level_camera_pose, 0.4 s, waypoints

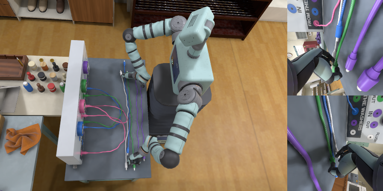R 52 1370 821, -6 75 65, -100 0 -9, 8, tips 15 28 91, 14 61 91, 5 37 62. L 111 1366 163, 6 75 -65, 100 0 9, 4, tips 15 -27 90, 16 -50 91, 6 -37 57. Base. Camera 1382, 11 90 43, 99 -12 0
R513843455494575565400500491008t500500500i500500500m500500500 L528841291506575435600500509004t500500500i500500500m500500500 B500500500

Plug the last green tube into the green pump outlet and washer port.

R513839455494575566400500491005i500495500m501500499 L528838291506575435600500509000t500496499i500504498m500500497
